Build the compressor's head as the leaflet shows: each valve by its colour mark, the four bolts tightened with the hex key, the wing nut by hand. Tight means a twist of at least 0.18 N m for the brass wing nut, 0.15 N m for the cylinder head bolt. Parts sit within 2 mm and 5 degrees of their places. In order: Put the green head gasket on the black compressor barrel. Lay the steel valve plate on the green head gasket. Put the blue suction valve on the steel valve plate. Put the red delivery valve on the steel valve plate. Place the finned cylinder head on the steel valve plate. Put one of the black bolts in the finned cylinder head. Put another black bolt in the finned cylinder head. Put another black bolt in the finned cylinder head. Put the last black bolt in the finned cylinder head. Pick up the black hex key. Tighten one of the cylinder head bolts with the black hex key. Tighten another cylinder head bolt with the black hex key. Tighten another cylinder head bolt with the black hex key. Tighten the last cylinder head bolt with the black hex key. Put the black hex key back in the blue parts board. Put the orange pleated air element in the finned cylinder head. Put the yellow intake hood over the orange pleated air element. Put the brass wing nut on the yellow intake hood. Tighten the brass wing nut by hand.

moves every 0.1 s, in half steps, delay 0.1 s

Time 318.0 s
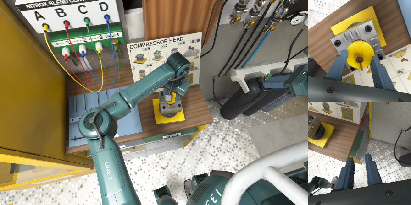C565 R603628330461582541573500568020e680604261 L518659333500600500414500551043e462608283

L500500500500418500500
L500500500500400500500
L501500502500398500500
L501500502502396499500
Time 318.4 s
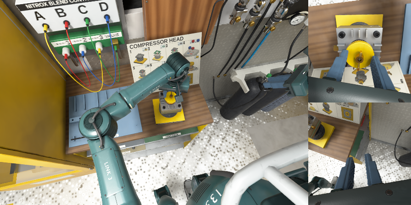C565 R603628330461582541573500568020e680604261 L518659333500600500400500501043e462608283

L500500500502396499500
L500500500500398500500
L500500500500398500500
L500500500500398500500
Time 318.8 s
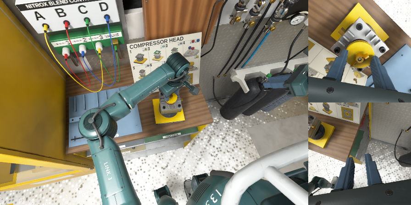C565 R603628330461582541573500568020e680604261 L518659333500600500429500430043e462609283

L498500501500398500500
L498500501500396500500
L500500500500398500500
L500500500500398500500
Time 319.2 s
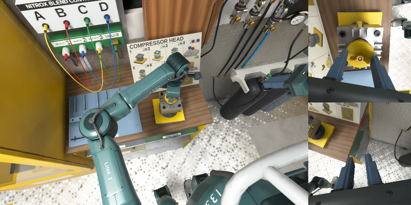C565 R603628330461582541573500568020e680604261 L518659333500600500500500400043e462609283

L500500500500396500500
L500500500500396500500
L500500500500398500500
L500500500500398500500
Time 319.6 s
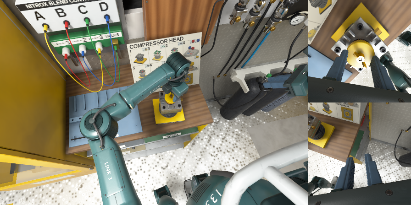C565 R603628330461582541573500568020e680604261 L518659333500600500571500429043e462610283

L500500500500398500500
L500500500500396500500
L502500499500404500500
L500500500500442500500
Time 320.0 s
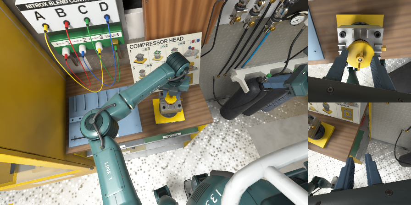C565 R603628330461582541573500568020e680604261 L518659333500600500600500501043e462610283

L499500498500480500500
hold
hold
L500500500501502502460
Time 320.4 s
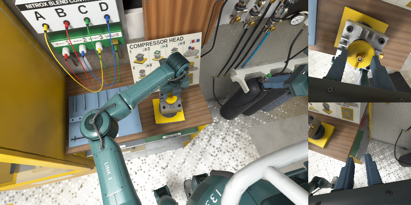C565 R603628330461582541573500568020e680604261 L518658333500600500596500527043e462611283

L500500500501500502460
L501500502500500500462
hold
hold
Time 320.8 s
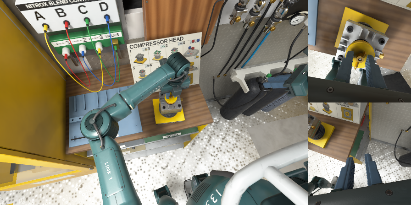C565 R603628330461582541573500568020e680604261 L518658333499600500596501527020e462610284

hold
hold
hold
L499500498500508500500
L499500498500544500500
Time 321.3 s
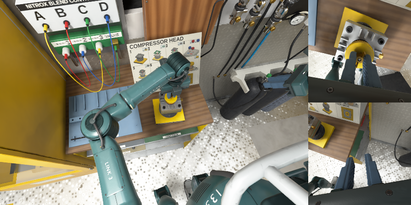C565 R603628330461582541573500568020e680604261 L518658333500600500597500526014e462611284

L499500498500582500500
L499500498500600500500
L497502499500604500500
L497502499500604500500
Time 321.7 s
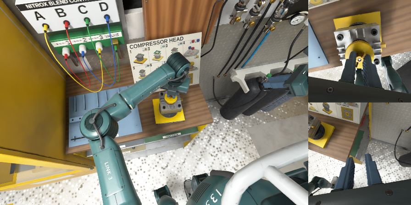C565 R603628330461582541573500568020e680604261 L518659333500600500594500466014e462610283

L498502501498604501500
L498502501498604501500
L498502501500604500500
L498502501500604500500
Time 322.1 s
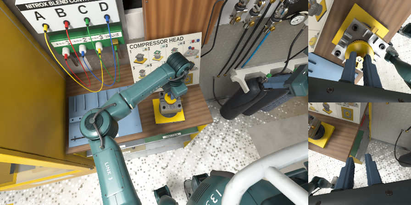C565 R603628330461582541573500568020e680604261 L519659333500600500541500409014e462609284

L498502501500602500500
L498502501500602500500
L498502501501604502500
L498502501501604502500
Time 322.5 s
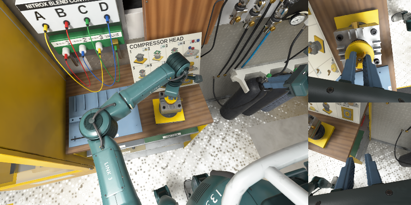C565 R603628330461582541573500568020e680604261 L519659333500600500464500407014e462609283

L498502501500602500500
L498502501500602500500
L498502501500602500500
L499502503500604500500
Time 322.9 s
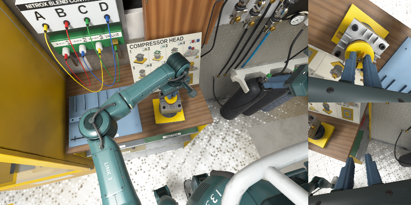C565 R603628330461582541573500568020e680604261 L518659333500600500409500459014e462608283

L499502503500604500500
L501502502500602500500
L501502502500596500500
L501502502500560500500
